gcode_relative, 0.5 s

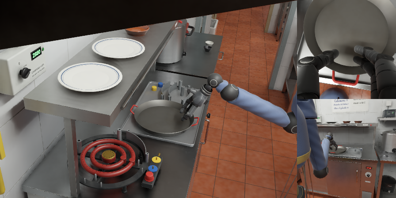R 574 -601 77, 40 -29 -87, -59 -81 0, 38, tips 0 -31 176, 15 29 178, -15 29 178. Base. Camera 1479 638 1070, -41 -75 -51, -89 45 5

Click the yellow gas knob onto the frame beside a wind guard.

G91 G1 X-0.1 Y-0.1 Z0.0
M100 (base) -33.2 -27.5 2.4
